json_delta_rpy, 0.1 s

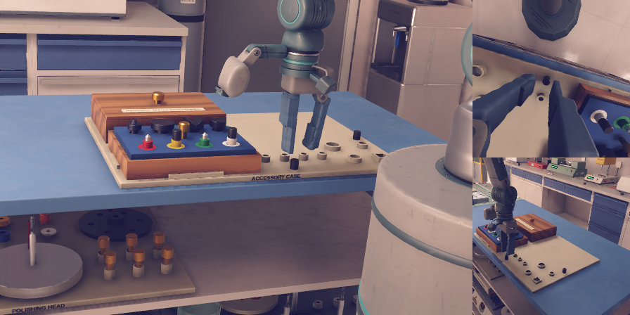R 336 277 58, 0 0 -100, -39 92 0, 29. Base. Camera -906 343 455, 94 2 -33, 5 -100 8

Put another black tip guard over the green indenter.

{"arm": {"position": {"x": 0.3, "y": 0.8, "z": -1.3}}}
